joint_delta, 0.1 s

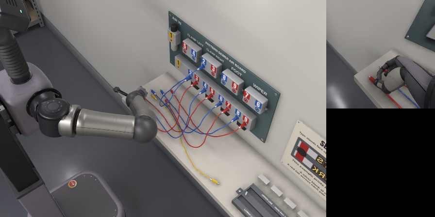R joints 80 45 64 109 25 22 -77, 454 19 27, -14 52 -85, 96 26 0, 0, tips 14 33 90, 16 42 92, 6 37 60, -9 34 53. Torso joints 774. Base. Camera -62 -953 1269, 36 52 -77, 80 -60 -4

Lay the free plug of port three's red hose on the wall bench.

R511519487506504485492500t500494500i498508500m499500501r500500502
